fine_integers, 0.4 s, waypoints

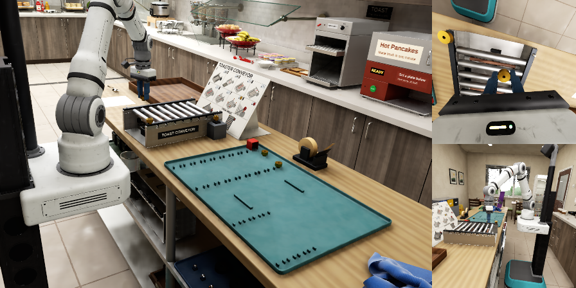R 407 419 178, 0 0 -100, -36 93 0, 27. Base. Camera -152 -1054 635, 50 77 -39, 85 -52 6
40700,41856,17751,-5773,30857,-28,2664,0,0,0

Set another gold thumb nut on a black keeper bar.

35728,48412,17905,-11775,29131,16,8,7,2,1
